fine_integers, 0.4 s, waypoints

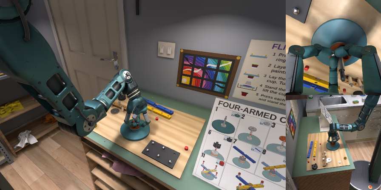R 424 108 54, 0 0 -100, -35 94 0, 9, tips 0 -13 136, 11 6 136, -11 6 137. Base. Camera 115 -361 547, 51 70 -50, 80 -59 -1
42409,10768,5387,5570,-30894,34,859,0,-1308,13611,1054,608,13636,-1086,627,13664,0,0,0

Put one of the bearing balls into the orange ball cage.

42377,10801,4934,5582,-30894,23,0,0,-1018,13410,847,404,13501,-886,327,13464,1,0,4
